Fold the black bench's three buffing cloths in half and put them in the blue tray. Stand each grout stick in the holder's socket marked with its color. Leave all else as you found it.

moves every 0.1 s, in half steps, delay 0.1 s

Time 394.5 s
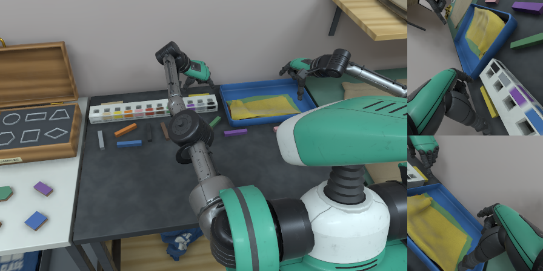C546 R573671473491598519457479588072t515488623i515606624m506543574r490540566l479539560e664650404 L495689489496594534401500488067t515509624i515397625m506457575r490460566l479461560e493649394

L498516500e494512499
L498516500e490516499
L500516500e492514499
L500514500e496510501
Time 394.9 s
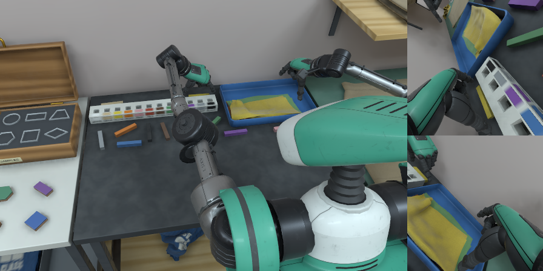C546 R573671473491598519457479588072t515488623i515606624m506543574r490540566l479539560e664649404 L495693489495594534401499488067t515509624i515397625m506457575r490460566l479461560e493651394

L500512500e498508500
L500514500
L500512500
L500508500e510496503
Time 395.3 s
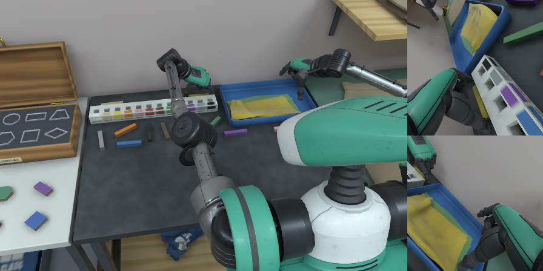C546 R573671473491598519457479588072t515488623i515606624m506543574r490540566l479539560e664649404 L495696489495594534401499488067t515509624i515397625m506457575r490460566l479461560e493652394

L500504500e513494504
hold
hold
hold
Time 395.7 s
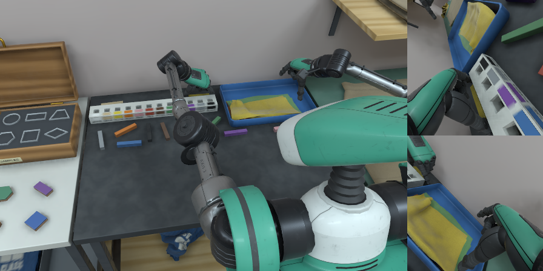C546 R573671473491598519457479588072t515488623i515606624m506543574r490540566l479539560e664650404 L495698490495594534401499488067t515509624i515397625m506457575r490460566l479461560e494652394

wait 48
Lt500498500i500504501
Lt500493500i500510500
Lt500488500i500514500
Lt500488500
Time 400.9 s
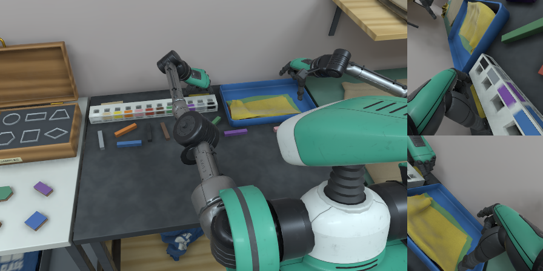C546 R573671473491598519457479588072t515488623i515606624m506543574r490540566l479539560e664650404 L495697490495594534401499488061t515505625i515403626m506457575r490460566l479461560e494652394

Lt500496501i500503501m500500499
Lt500492501i500508501m500500497r500500497l500500498
Lt500487501i500515501l501500497
Lt500486501m500500497r500500497
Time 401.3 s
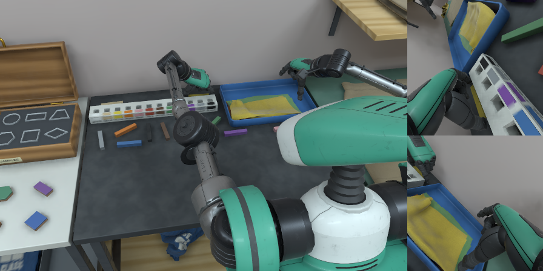C546 R573671473491598519457479588072t515488623i515606624m506543574r490540566l479539560e664650404 L495697490495594534401499488052t515499625i515409625m506457573r490460565l479461558e494652394

Lt501485500i501515500m500500497r500500497l501499497
Lm500500497r500500497
Lm500500497r500500497l500500498
Lt500485500m500500497r500500497l500500498
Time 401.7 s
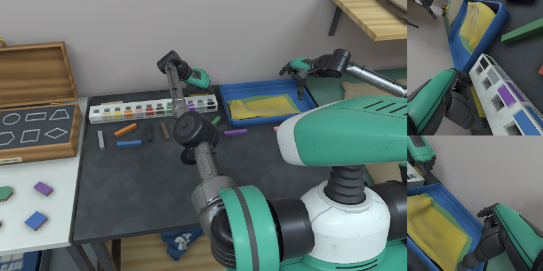C546 R573671473491598519457479588072t515488623i515606624m506543574r490540566l479539560e664650404 L495698490495594534401499488051t515499625i515409625m506457569r490460561l479460555e494652394

hold
Lm500500497r500499497l500499498
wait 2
Lm500499498r499499499l500499499
hold
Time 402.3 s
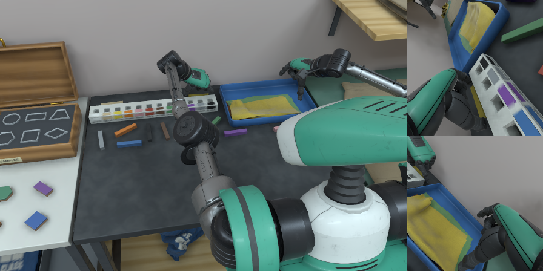C546 R573671473491598519457479588072t515488623i515606624m506543574r490540566l479539560e664650404 L495698490495594534401499488051t515499624i515409625m506456564r490459557l478459552e494652394

hold
Lm500499499r500498499
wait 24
L500494500
L500488498
L500484498
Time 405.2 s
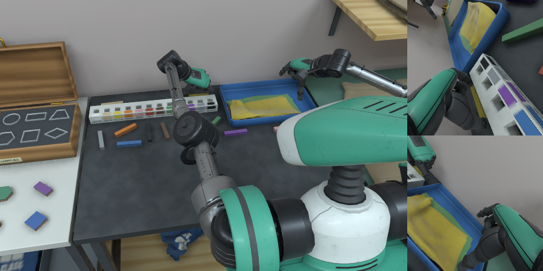C546 R573671473491598519457479588072t515488623i515606624m506543574r490540566l479539560e664650404 L495697490495594534401499488052t515499624i515409625m506455562r490457556l478458551e494652394

L500482498e485502496
L502480498e481504494
L502482498e490498497
L500480498e498492500
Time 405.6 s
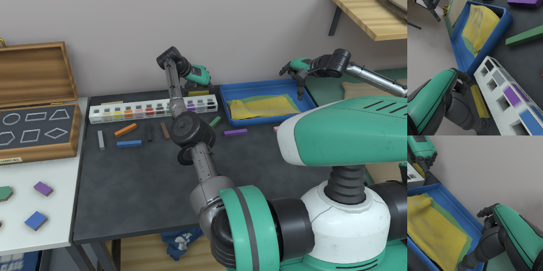C546 R573671473491598519457479588072t515488623i515606624m506543574r490540566l479539560e664649404 L495693489495594534401499488052t515499624i515409625m506455562r490457556l478458551e492651394

L500478498e500490500
L501476496
L501476492
L499478490
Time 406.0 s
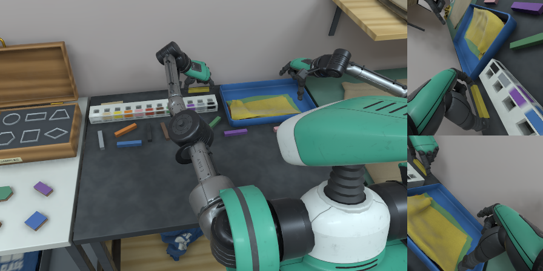C546 R573671473491598519457479588072t515488623i515606624m506543574r490540566l479539560e664650404 L495688489495594534401499488052t515499624i515409625m506455562r490457556l478458551e491650393

L499478492
L503480492
L503482490
L501488478498496498500
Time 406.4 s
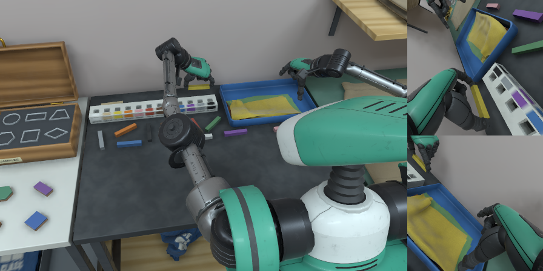C546 R573671473491598519457479588072t515488623i515606624m506543574r490540566l479539560e664650404 L495684487495594534401499488052t515499624i515409625m506455562r490457556l478458551e484652391

L502492466498494498500
L500496454498494498500
L501496449496494499500
L503496445496492499500
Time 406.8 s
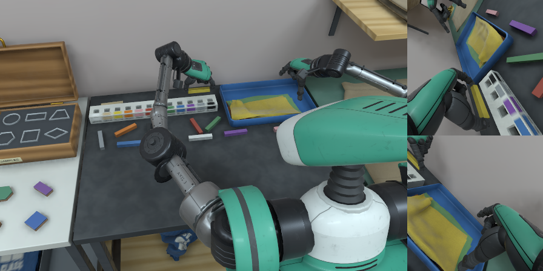C546 R573671473491598519457479588072t515488623i515606624m506543574r490540566l479539560e664650404 L495683479494594532401499484052t515499624i515409625m506455562r490457556l478458551e473657385

L505496443496490497500
L504496441496490497500
L502498441494492497500
L503498443494492499500e462504457
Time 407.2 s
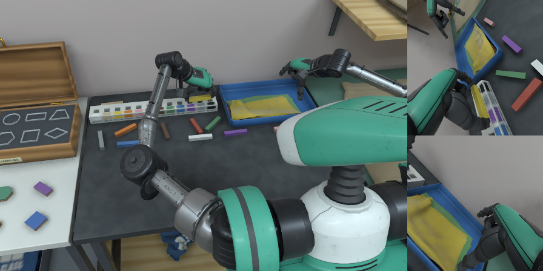C546 R573671473491598519457479588072t515488623i515606624m506543574r490540566l479539560e664650404 L496682465493596529403500476052t515499624i515409625m506455562r490457556l478458551e460663372

L503498445496492499500e464500456
L503502447496492499500
L503506449496492497500
L501508449496490497500
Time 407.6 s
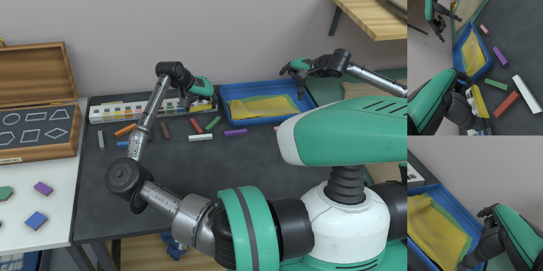C546 R573671473491598519457479588072t515488623i515606624m506543574r490540566l479539560e664650404 L497682455492596526404500471052t515499624i515409625m506455562r490457556l478458551e454663365

L501510449496490499500
L503510447498490498500
L503510447498490498500
L501512447496492499500
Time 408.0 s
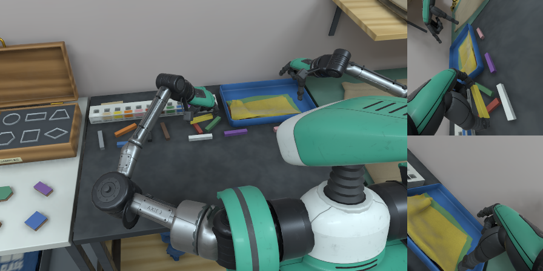C546 R573671473491598519457479588072t515488623i515606624m506543574r490540566l479539560e664650404 L498685443491597524407501463052t515499624i515409625m506455562r490457556l478458551e448664355

L501514449496492499500
L504512453496492499500
L502512453496492499500
L502512457498492498500
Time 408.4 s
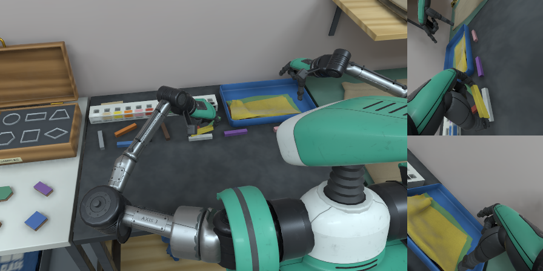C546 R573671473491598519457479588072t515488623i515606624m506543574r490540566l479539560e664650404 L498688432491597521410500457052t515499624i515409625m506455562r490457556l478458551e444663344

L501512460498492498500
L502508466498494498500
L502506471498496500500
L502504484498496500500
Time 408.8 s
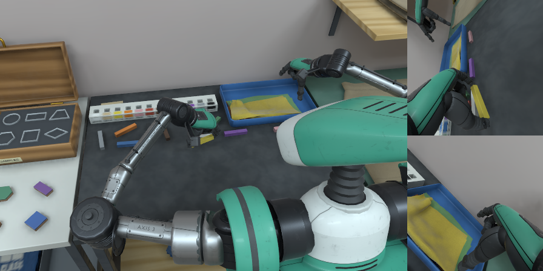C546 R573671473491598519457479588072t515488623i515606624m506543574r490540566l479539560e664650404 L499690424491598519412501453052t515499624i515409625m506455562r490457556l478458551e442661335

hold
hold
hold
hold
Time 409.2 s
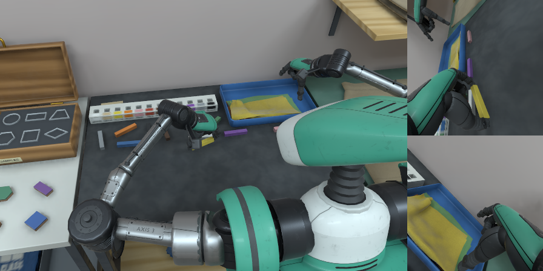C546 R573671473491598519457479588072t515488623i515606624m506543574r490540566l479539560e664650404 L499690423490598518413500451052t515499624i515409625m506455562r490457556l478458551e442661333

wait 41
L500502498502500502500
L499504496
L501508496504500501500
L501510496506500503500
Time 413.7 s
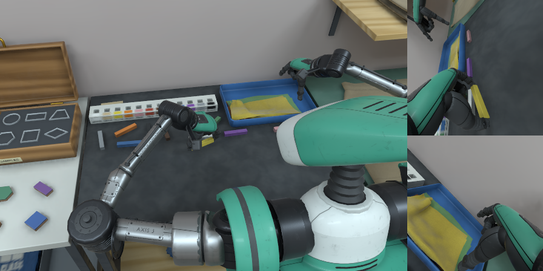C546 R573671473491598519457479588072t515488623i515606624m506543574r490540566l479539560e664650404 L499691423489598519413500451052t515499624i515409625m506455562r490457556l478458551e441660333

L501512494506500503500
L501512494506500503500
L501512496506502503500
L501512496506500503500
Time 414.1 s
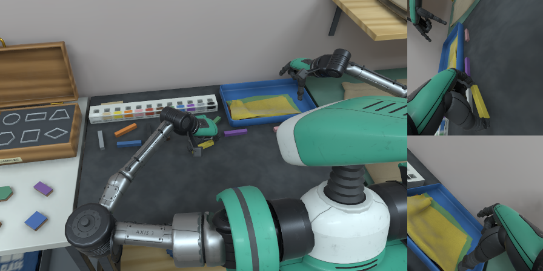C546 R573671473491598519457479588072t515488623i515606624m506543574r490540566l479539560e664650404 L499694422487596524413500451052t515499624i515409625m506455562r490457556l478458551e441660330

L501512496506500503500
L501510496506500503500
L501508496504500503500
L501508496504500503500
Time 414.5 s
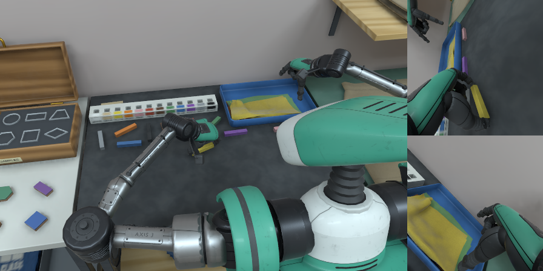C546 R573671473491598519457479588072t515488623i515606624m506543574r490540566l479539560e664650404 L499697421485595529412500452052t515499624i515409625m506455562r490457556l478458551e441659327

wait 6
Lt501489501i500510501
Lt500497500i500503500
Lt500501500i500499500
Lt500501500i500499500
Lt500502500i500498500
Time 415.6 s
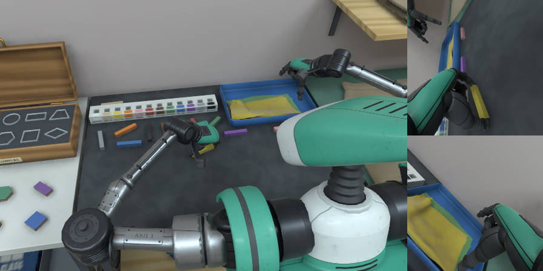C546 R573671473491598519457479588072t515488623i515606624m506543574r490540566l479539560e664650404 L499697421484594530412500452055t515501624i515407625m506455562r490457556l478458551e441659326

Lt500502500i500498500
Lt500505500i500494500m500501502r500501502l500501501
Lt500505500i500493500m500501507r500502504
Lm500501508r500503505l500502505
Li500499500m500501507r500501506l500501504
Lm500500505
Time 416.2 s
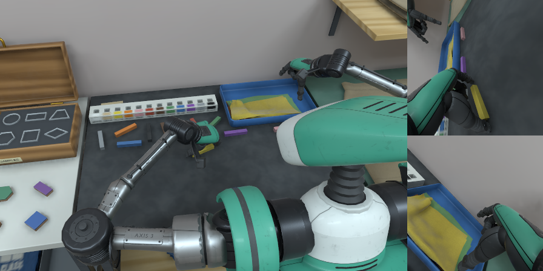C546 R573671473491598519457479588072t515488623i515606624m506543574r490540566l479539560e664650404 L499697421484594530412500452064t514507624i515399625m506456568r490459560l478460553e441659326

Lr500500504l501500502
Lm500500502r500500502
Lr500500502l500500502
L500498500r500500501l500500502
L500490500
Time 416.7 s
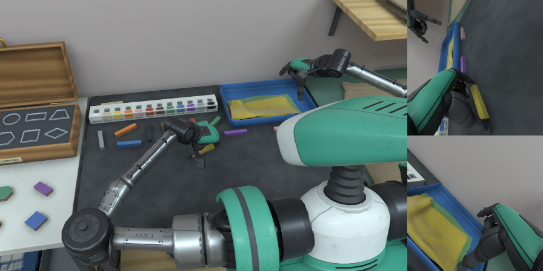C546 R573671473491598519457479588072t515488623i515606624m506543574r490540566l479539560e664650404 L499697421484594530412500452064t514507624i515400625m506457574r490459565l479460557e441659326

L500482498
L500476498
L500472498
L500474500
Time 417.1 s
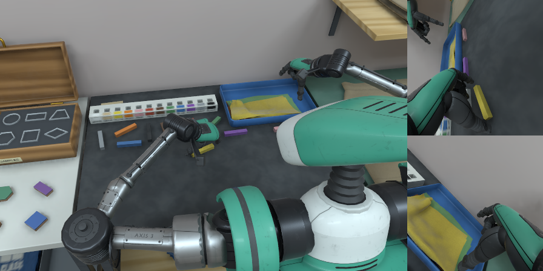C546 R573671473491598519457479588072t515488623i515606624m506543574r490540566l479539560e664650404 L499694421483594530412500452064t514507624i515400625m506457574r490459566l478461559e441658326

L500480500
L500490500
hold
hold
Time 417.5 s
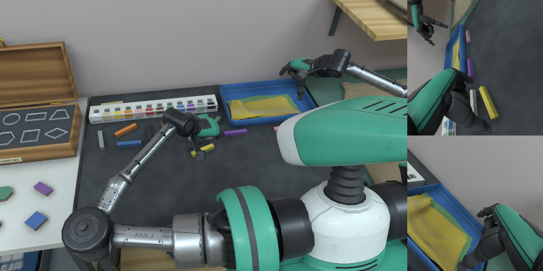C546 R573671473491598519457479588072t515488623i515606624m506543574r490540566l479539560e664650404 L499690421484594530412500452064t514507624i515400625m506457574r490459566l478461559e441658327

hold
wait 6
L488492502497494496500t500494500i500505500
L476486503493490495500t500488500i500511500
L468482504491486493500t500488500i500511500
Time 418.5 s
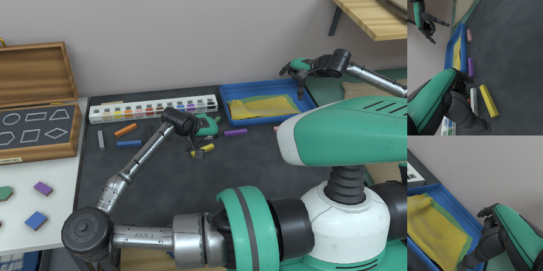C546 R573671473491598519457479588072t515488623i515606624m506543574r490540566l479539560e664650404 L497689421484595528414501449058t515504624i515404626m506457574r490459566l478460559e441658327

L464478503491484491500t500488500i500511500
L458476503489482491500t500487500i500511500
L456476506489480491500t500487500i500511500
L454478506489478491500t500489500i500511500
